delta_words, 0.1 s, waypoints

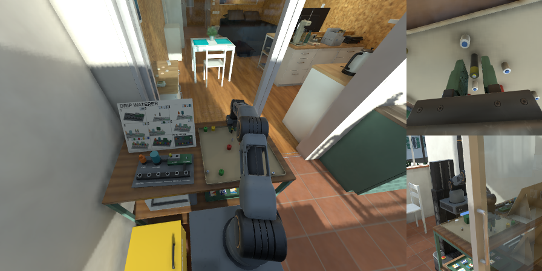R 199 647 669, 0 100 1, 100 0 9, 24. Base. Head -7 47. Camera 693, 0 73 68, 100 0 0

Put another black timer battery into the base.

R right 1 up 1 close 22 B500500500 E501500
